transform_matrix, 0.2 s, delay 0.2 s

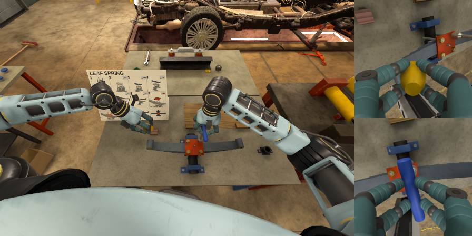R 407 -45 274, 0 -1 -100, 4 -100 1, 11, tips 16 -18 131, 19 9 130, -19 17 131, -19 -10 129. L 365 194 268, 6 -47 -88, -2 -88 47, 6, tips 18 11 130, 19 -11 129, -19 -11 130, -19 11 129. Base. Head 12 57. Camera 122 15 774, 53 11 -84, 20 -98 0
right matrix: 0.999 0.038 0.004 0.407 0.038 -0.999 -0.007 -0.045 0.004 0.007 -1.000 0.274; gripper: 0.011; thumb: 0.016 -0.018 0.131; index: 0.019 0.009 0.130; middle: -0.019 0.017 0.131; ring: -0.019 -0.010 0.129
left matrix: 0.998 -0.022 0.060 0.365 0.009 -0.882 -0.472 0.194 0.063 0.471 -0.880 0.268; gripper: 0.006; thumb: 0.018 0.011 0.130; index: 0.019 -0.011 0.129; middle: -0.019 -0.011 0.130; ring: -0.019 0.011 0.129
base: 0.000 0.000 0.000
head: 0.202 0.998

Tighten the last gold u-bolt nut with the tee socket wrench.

right matrix: 0.971 0.237 0.005 0.408 0.237 -0.971 -0.008 -0.045 0.003 0.009 -1.000 0.280; gripper: 0.001; thumb: 0.018 0.014 0.113; index: 0.021 -0.021 0.111; middle: -0.018 -0.028 0.094; ring: -0.017 0.019 0.112
left matrix: 0.998 -0.022 0.060 0.365 0.009 -0.882 -0.471 0.194 0.063 0.470 -0.880 0.268; gripper: 0.000; thumb: 0.016 -0.012 0.117; index: 0.022 0.024 0.103; middle: -0.015 0.025 0.104; ring: -0.016 -0.024 0.103
head: 0.199 0.998
